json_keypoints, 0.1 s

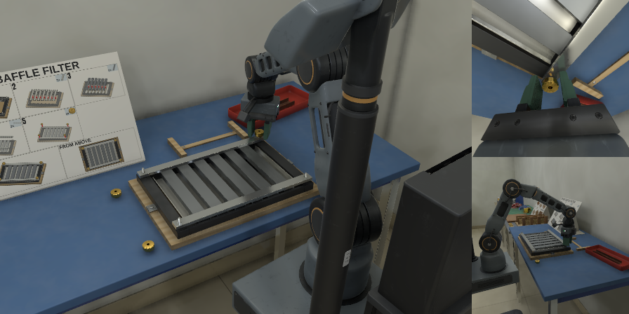R 490 -119 50, -1 1 -100, 80 61 -1, 33. Base. Camera -436 638 766, 67 -49 -56, -59 -81 1
{"arm": {"points": [491.1, -119.6, 170.4, 468.7, -135.1, 50.6, 511.0, -102.9, 50.3]}, "base": [0.0, 0.0, 0.000]}

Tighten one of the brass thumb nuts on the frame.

{"arm": {"points": [491.2, -119.5, 170.5, 484.6, -127.5, 50.6, 495.2, -110.3, 50.5]}, "base": [-0.2, 0.0, 0.000]}
